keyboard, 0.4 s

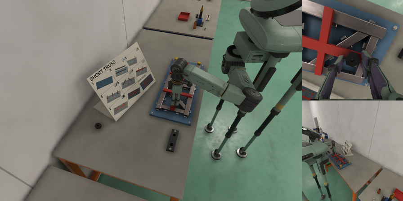R 137 844 738, 0 100 0, -1 0 -100, 44. Base. Camera 919, 0 76 65, 100 0 0

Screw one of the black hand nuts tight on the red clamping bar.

> w1 q23
